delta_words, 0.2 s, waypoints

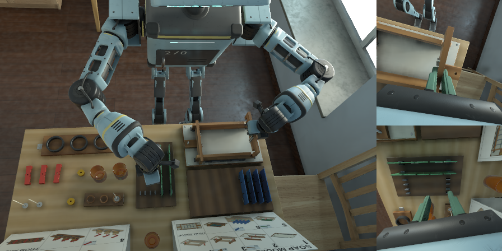R -34 975 287, 0 100 0, 28 0 -96, 42. L 386 998 495, -2 98 21, 99 -1 11, 12. Base. Camera 1914, 10 88 46, 99 -11 0

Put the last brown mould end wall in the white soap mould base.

R right 0 L down 1 tipaway 0 close 12 B500500500
